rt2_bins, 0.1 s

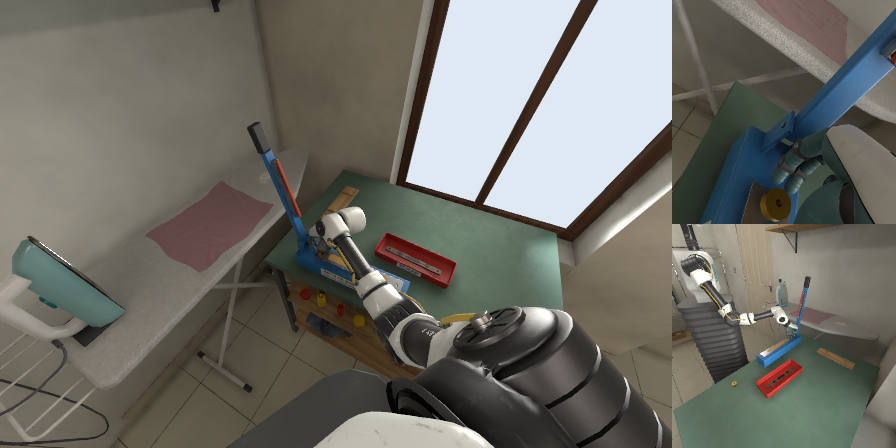R 543 -294 97, 0 -1 -100, 94 34 0, 31, tips 15 24 125, 24 70 125, 6 70 125, -10 41 65, -22 39 59. Base. Head -33 46. Camera 59 -48 793, 58 -37 -72, -54 -84 0

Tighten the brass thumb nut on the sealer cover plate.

0 128 128 128 127 128 163 171 128 128 128 128 128 128 128 128 128 128 128 128 128 128 128 128 128 128 128 128
